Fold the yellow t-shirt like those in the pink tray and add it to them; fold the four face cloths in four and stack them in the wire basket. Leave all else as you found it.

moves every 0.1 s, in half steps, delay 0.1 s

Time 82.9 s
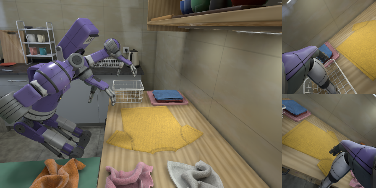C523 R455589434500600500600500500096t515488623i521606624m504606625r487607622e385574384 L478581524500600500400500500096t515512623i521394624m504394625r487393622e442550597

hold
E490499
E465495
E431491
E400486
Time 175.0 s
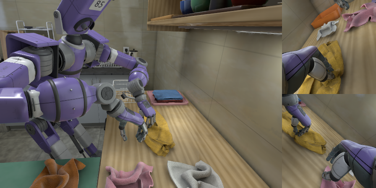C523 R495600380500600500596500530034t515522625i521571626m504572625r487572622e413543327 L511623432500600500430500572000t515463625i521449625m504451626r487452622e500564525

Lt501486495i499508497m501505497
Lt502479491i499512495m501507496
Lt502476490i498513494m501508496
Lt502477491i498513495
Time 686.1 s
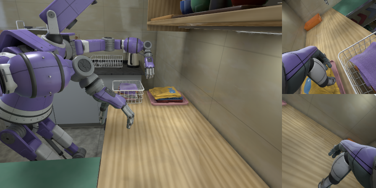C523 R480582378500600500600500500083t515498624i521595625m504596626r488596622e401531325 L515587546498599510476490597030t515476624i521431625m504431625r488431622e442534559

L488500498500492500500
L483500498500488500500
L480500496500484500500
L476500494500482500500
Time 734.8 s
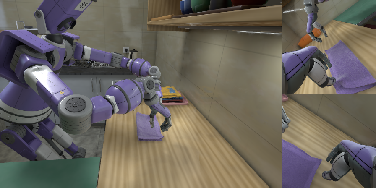C523 R523608413486599502599514503032t515523625i521570625m504570626r487571622e453564357 L523613467500600491489509599032t515476624i521430625m504430625r488430622e460556531

R475488465500502498500 L485486480504504499500
R477492469500500498500 L487488480502504500500
R482494474500500498500 L490492485502502500500
R487496482500500498500 L492496489502502500500
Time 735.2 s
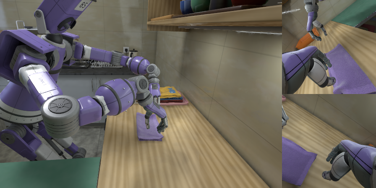C523 R518605405489599503599511502032t515523625i521570625m504570626r487571622e447561349 L520610463500600493492507599032t515476624i521430625m504430625r488430622e461554531

L495498495
R498500498
R500500500
hold
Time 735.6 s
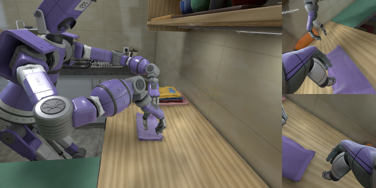C523 R516605403490599503599510502032t515523625i521570625m504570626r487571622e444561346 L519609461500600494492506600032t515476624i521430625m504430625r488430622e461553531

R500500498t500498500i500502500m500502500r500502500 Lt500503500i500497500m500497500r500497500
R495496493500500498500t500492500i500508500m500508500r500508500 L499500494t500509500i500492500m500492500r500491500
R488490486t500487500i500513500m500513500r500513500 L496502488500502500500t500514500i500487500m500487500r500487500
R479484479500502498500t500484500i500516500m500516500r500515500 L491504481t500514500i500487500m500487500r500487500
R471480472499502496500t500483500i500517500m500517500r500517500 L488506477502502500500t500509500
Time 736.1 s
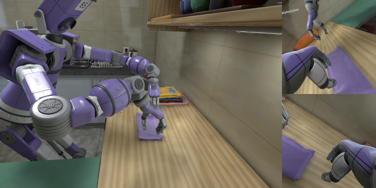C523 R515604401491600503600509502046t515516625i521578626m504578626r487579622e443560345 L518609460500600494493506600048t515484624i521422625m504422625r487421622e461553530

R465474467t500487500i500513500m500513500r500513500 L488508474504502499500e508494487
R460470466499500496500 L487510470504504499500e508494485
R456470464499500494500 L487514468
R454470463 L487518470502504502500
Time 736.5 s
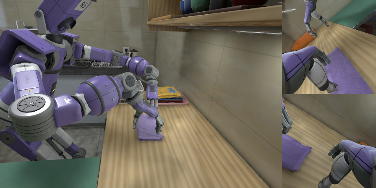C523 R508598395494600502600506501082t515499625i521595626m504595626r487596622e435556338 L516611455501600496495504600065t515493624i521414625m504414625r487413622e462553528

R452468465499502496500 L488522474504504501500
R452470467 L491528479506504499500
R451472471500500498500 L494532487504504499500
R449472471498500498500 L499536494
